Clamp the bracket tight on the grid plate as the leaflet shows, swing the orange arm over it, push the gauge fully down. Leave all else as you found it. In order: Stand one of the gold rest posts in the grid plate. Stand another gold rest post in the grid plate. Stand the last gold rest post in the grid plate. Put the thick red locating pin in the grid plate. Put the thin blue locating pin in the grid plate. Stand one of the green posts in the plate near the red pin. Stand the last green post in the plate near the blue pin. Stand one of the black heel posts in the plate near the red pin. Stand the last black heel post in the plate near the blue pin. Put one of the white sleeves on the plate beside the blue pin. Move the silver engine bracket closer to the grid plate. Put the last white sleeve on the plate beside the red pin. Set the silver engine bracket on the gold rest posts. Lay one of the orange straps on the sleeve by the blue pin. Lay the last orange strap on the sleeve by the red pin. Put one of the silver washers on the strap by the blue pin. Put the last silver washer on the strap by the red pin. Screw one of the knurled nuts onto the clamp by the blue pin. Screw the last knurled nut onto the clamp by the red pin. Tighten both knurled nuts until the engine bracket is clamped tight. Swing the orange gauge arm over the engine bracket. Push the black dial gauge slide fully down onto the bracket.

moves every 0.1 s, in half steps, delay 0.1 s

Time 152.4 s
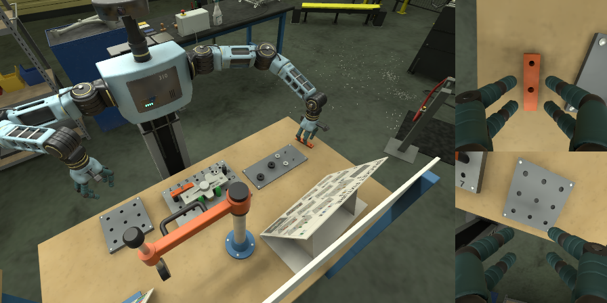C548 R378663363500600500442500419041t519472631i519528631m481528631r481472630e307615391 L584709456499600500427500431034t519525631i519475631m481475631r481525630e532623502

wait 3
L498498500
L496498499
hold
L496498499
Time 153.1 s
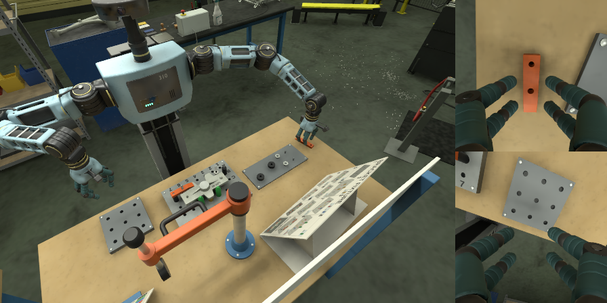C548 R378663363500600500442500419041t519472631i519528631m481528631r481472630e307615391 L584709455500600500427500431034t519525631i519475631m481475631r481525630e532623502

hold
hold
L500514502500502500500
L499526504500504500500
L499530504
